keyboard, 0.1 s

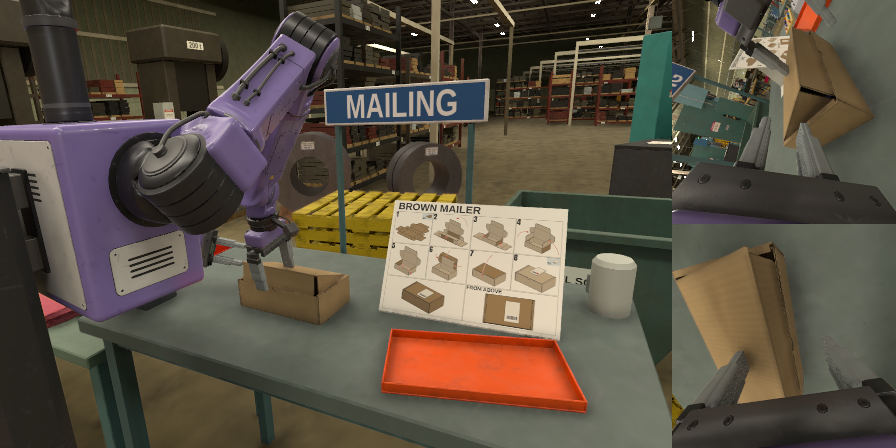R -158 370 928, 9 98 16, -50 18 -85, 94. L -266 359 1044, 97 22 -8, -23 95 -22, 34. Base. Camera 476, -1 27 96, 100 4 0

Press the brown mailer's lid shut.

R> a1 f7 s1
